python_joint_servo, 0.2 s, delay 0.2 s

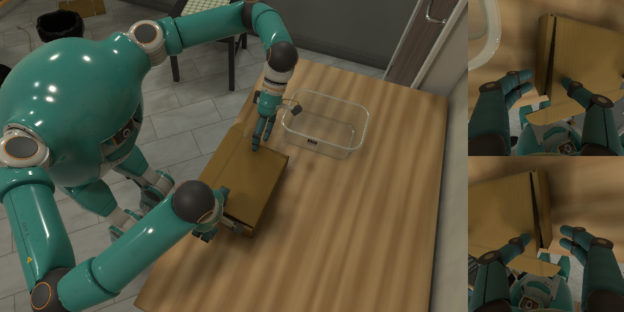R joints 102 59 -41 99 -78 99 -25, 513 -103 67, -6 35 -94, -2 -94 -35, 46, tips 0 -34 145, 12 30 146, -12 30 147. L joints 107 76 -54 106 -69 85 -26, 503 150 64, 0 -38 -93, 11 -92 38, 46, tips 0 33 146, 12 -30 147, -12 -30 147. Torso joints 334. Base. Camera 717 -402 818, -27 51 -82, 88 47 1
right.servo_j([1.781, 1.034, -0.710, 1.725, -1.355, 1.725, -0.428])
right.gripper.move(0.046)
right.move_thumb(0.000, -0.034, 0.145)
right.move_index(0.012, 0.030, 0.146)
right.move_middle(-0.012, 0.030, 0.147)
left.servo_j([1.868, 1.323, -0.950, 1.849, -1.196, 1.476, -0.451])
left.gripper.move(0.046)
left.move_thumb(0.000, 0.033, 0.146)
left.move_index(0.012, -0.030, 0.147)
left.move_middle(-0.012, -0.030, 0.147)
torso.move(0.334)
base.move(0.000, 0.000, 0.000)

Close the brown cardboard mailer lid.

right.servo_j([1.785, 1.030, -0.745, 1.759, -1.408, 1.743, -0.461])
right.gripper.move(0.055)
right.move_thumb(0.000, -0.037, 0.145)
right.move_index(0.012, 0.036, 0.146)
right.move_middle(-0.012, 0.036, 0.147)
left.servo_j([1.865, 1.311, -0.968, 1.882, -1.264, 1.499, -0.469])
left.gripper.move(0.058)
left.move_thumb(0.000, 0.040, 0.145)
left.move_index(0.012, -0.036, 0.147)
left.move_middle(-0.012, -0.035, 0.147)
